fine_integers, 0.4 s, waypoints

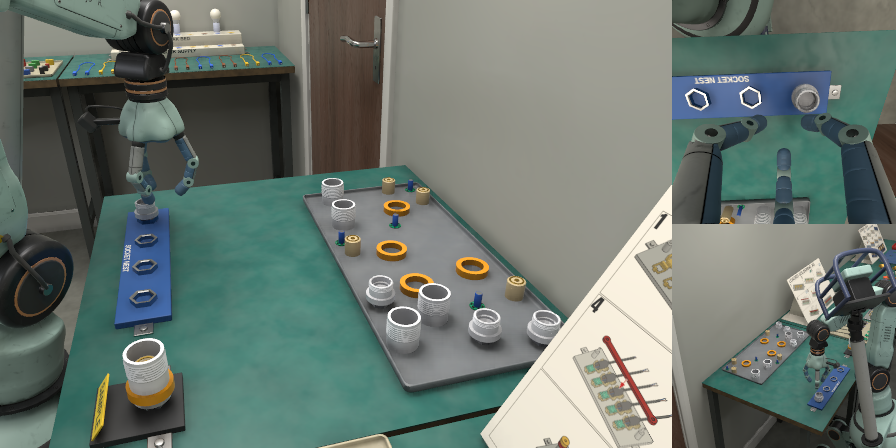R 177 178 81, -2 2 -100, 52 85 0, 45, tips 0 -31 146, 26 15 147, -27 15 147. Base. Camera 237 -691 444, 23 86 -46, 97 -26 0
17664,17823,8074,-8459,-29955,-172,4530,0,-3064,14631,2650,1539,14690,-2660,1529,14658,0,0,0

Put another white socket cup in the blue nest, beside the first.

28873,5935,9181,-8362,-30115,-112,4564,0,-3098,14627,2637,1549,14682,-2720,1573,14660,-15,11,-1
